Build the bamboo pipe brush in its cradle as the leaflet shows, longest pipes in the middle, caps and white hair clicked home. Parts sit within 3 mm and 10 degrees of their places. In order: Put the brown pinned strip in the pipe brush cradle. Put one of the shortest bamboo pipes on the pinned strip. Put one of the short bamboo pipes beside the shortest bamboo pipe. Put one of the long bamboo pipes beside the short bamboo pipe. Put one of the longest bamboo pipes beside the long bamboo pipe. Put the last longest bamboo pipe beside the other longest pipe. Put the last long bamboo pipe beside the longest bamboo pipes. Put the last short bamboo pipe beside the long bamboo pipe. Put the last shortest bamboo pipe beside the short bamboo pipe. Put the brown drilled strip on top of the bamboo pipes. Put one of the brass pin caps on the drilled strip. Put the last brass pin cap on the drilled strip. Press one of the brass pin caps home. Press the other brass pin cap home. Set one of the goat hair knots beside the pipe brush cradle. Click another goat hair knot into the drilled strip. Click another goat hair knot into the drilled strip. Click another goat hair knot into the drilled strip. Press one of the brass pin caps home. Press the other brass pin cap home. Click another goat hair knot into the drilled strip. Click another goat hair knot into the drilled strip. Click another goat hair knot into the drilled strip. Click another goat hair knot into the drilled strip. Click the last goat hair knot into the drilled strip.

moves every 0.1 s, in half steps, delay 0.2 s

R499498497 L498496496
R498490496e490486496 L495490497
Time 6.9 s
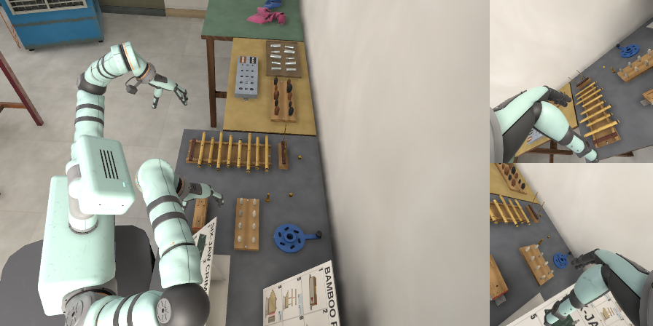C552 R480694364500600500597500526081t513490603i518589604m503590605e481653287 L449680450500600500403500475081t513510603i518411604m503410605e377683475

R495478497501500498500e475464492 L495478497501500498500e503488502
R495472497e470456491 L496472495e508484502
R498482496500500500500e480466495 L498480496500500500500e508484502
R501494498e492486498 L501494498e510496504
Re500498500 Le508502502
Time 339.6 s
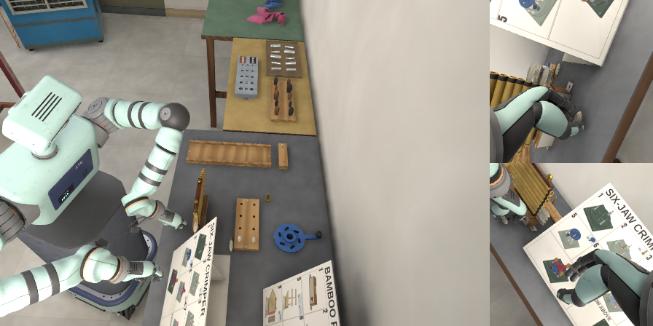C552 R443735328500600500598500518024t512521604i517558605m504558605e364662285 L454762384507595530403500524008t514474604i518452605m504453605e455674429

Lt500505500i500492500m500492500
Lt499506500i500490500m500492500
Lt499503500i499490500
Lt499500500i499493500
L499494502
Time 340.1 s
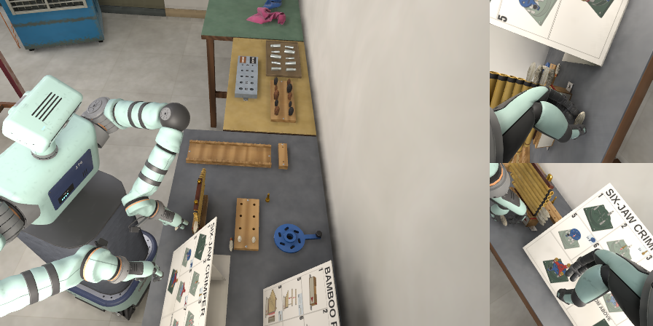C552 R443735328500600500598500518024t512521604i517558605m504558605e364662285 L454762384507595530403500524021t514479605i518445605m504445605e455674429

L498474503i500502500
L500450504i500504500
L500428507499508502500
R499498506 L502412513497520505500e503464572
R503502523500504500500 L504408516495528509500e508476594
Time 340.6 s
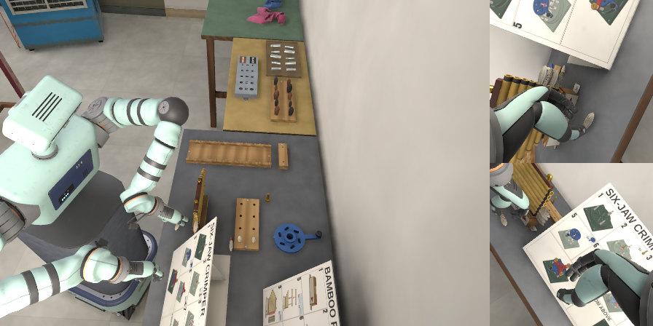C552 R443735328500600500598500518024t512521604i517558605m504558605e364662285 L454755385507595529403500525022t513478605i517443605m504443605e454670431

R506508544500510500500 L506410520495532509500
R510512567500516500500 L507412523492532509500
R513516583502518501500 L506414520492534509500
R515518591503520499500 L508420521495534509500
R514520595501522498500 L512426519494534510500
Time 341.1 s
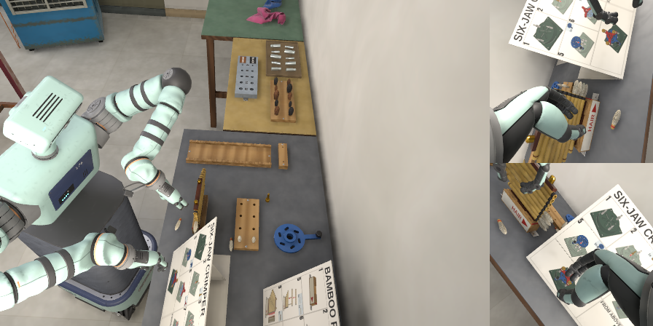C552 R445738339500600500600500509024t512521604i517558605m504558605e372660289 L456731389507597521414495551022t513478605i517444605m504443605e455662456

R513522594501522498500 L518444516494534510500
R513522594503522499500e582494592 L526462516494534510500
R514520595503522499500e574496602 L531478514494534510500
R515520594503522499500e564504602 L535488512495534509500
R512520587503520499500 L536492510495534509500
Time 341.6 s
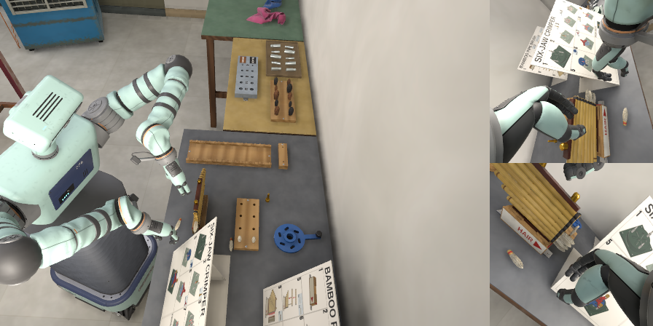C552 R450744365500600501599500488024t512521604i517558605m504558605e396657310 L461716393504599514436492577022t513478605i517444605m504443605e453665478

R509520573501518498500 L536492510492532509500
R506524548501512498500 L534496509493532507500
R501524522 L530504509494530506500
R500514504 L518518504495518504500
R498504499501500498500 L505528499499506502500
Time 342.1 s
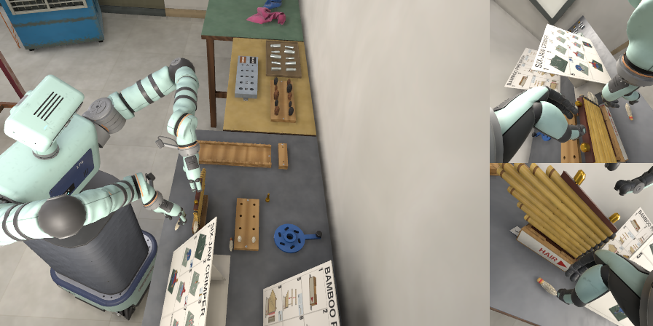C552 R454752384500600502596501473024t512521604i517558605m504558605e409660335 L471715396499600507464493593022t513478605i517444605m504443605e453674487

R497498498 L498528499
L496520500
L496514500
L498514499
L498512499
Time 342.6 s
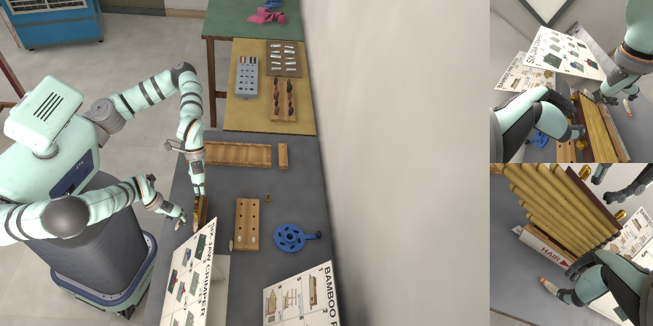C552 R454753384501600503596500473024t512521604i517558605m504558605e410661336 L473722396498600506469493595022t513478605i517444605m504443605e454679488

L497512501
hold
Li501497502
hold
Li501496502
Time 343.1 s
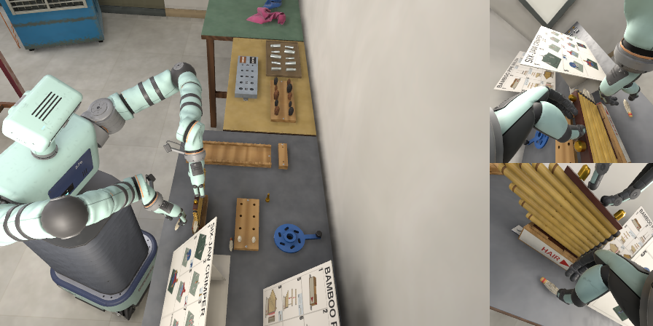C552 R453753384501600503596500473024t512521604i517558605m504558605e410661336 L473723396498600505469494595020t513478605i517446604m504443605e455680488

Li500495502
Li500494502
Li500493502
R500496500
Li501492502
hold
Li501492502
Li500491502
R498504499
R498518499502498501500 Li500490502
R498530499
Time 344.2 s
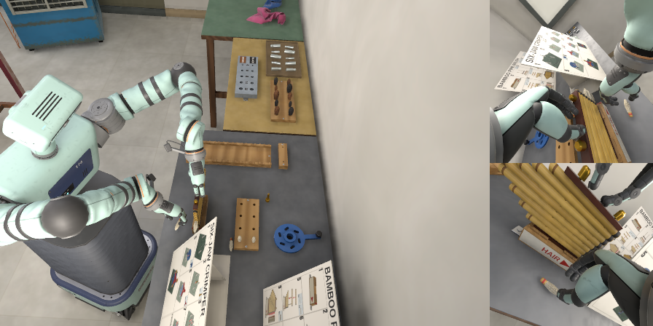C552 R454753384501600503596500473024t512521604i517558605m504558605e410661336 L473723396498600505469495595021t513478605i518446605m504443605e455680488

R499536497 Li501490502
R499534497
R498526499501498498500
R498514499 Li501489502
R498504499
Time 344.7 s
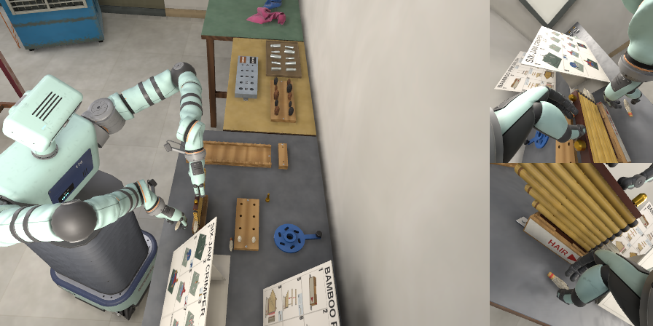C552 R453761384500600503596501474024t512521604i517558605m504558605e414667336 L473723396498600505469495595021t513478605i518445605m504443605e455680488

hold
Li501489502
L498512499
Li501488502
hold
R499500497m499500500
Rm499500501
Rm499500501
Li501488502
Li501487502
R499500497t500502500i500498500m500497500
Rt500504500i500495500m500495500
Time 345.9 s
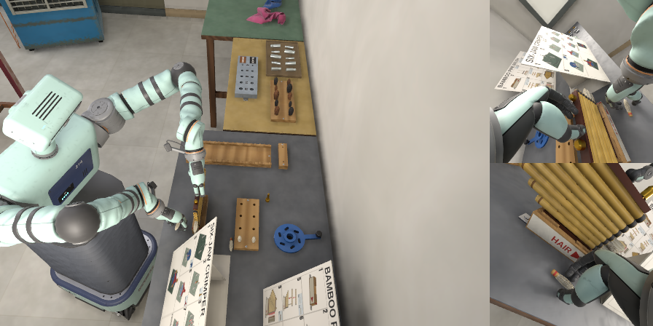C552 R453763384501600504597500475024t512521604i517558605m503557605e414669336 L473723396498600505469495595021t513478605i518445605m504443605e455680488

hold
Rt500504500i500495500m500495500
Rt500503500i500495500m500495500
Rt500503500i500495500m500495500 Li501486502
Rt500503500i500495500m500495500
Rt500504500i500495500m500495500
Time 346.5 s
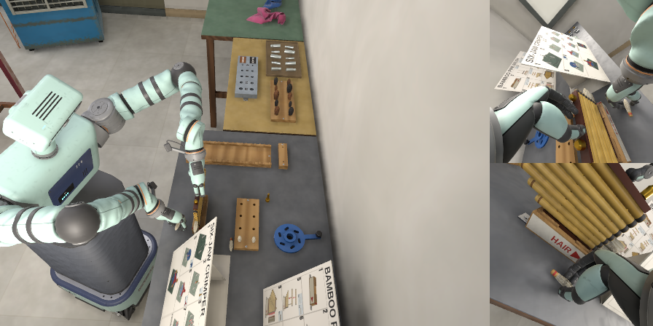C552 R453763384501600504597500475013t513526604i517551605m503551605e414669336 L473723396498600505469495595021t513478605i518445605m504443605e455680488

Rt500499500i500499500m500495500
Rt500504499i500497499m501500500
Rt501509497i500494497m501499498 Li501486502
Rt501514496i500492497
R500496500m500498499
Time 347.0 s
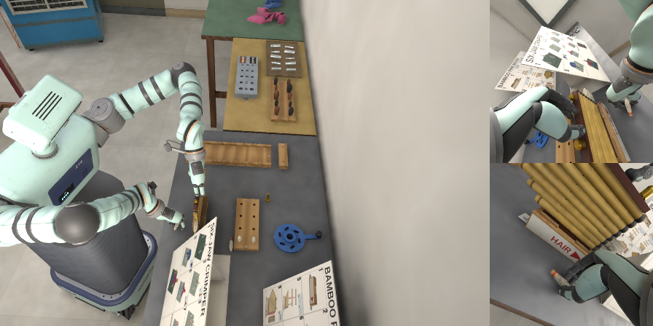C552 R453763384501600504597500475009t513526605i517548606m503546606e414669336 L473723396498600505469495595021t513478605i518445605m504443605e455680488

R501476498m500496499 Li501485502
R502450492i499492497
R504426479i499491497m500495498
R505412465
R509404459
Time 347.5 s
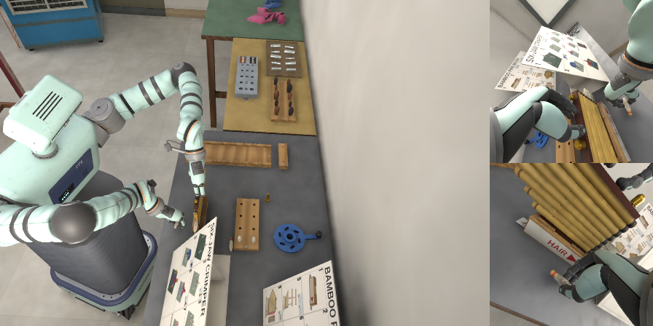C552 R454758384501600504597500475007t513528604i518548606m503547605e412665334 L473723396498600505469495595021t513478605i518444605m504443605e455680488

R513406456499498497500
R522426457500492488500e457470452
R531450460502486478500e470496449
R536474468502480473500
R536494475503478472500
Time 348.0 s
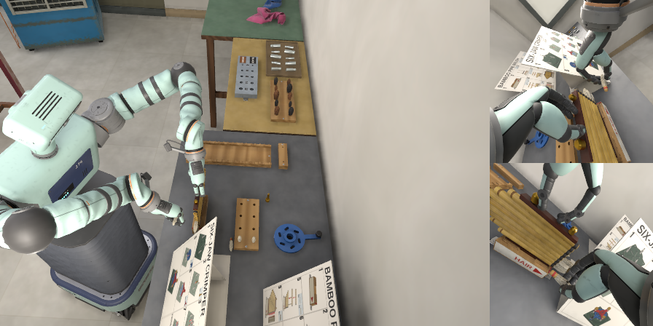C552 R457735374505600504597496477006t513528604i518548606m503547605e399653322 L473723396498600505469495595022t513478605i518444605m504443605e455680489

R539508479503480472500
R538518484501484475500
R533526492500490484500
R524530499
R512518500
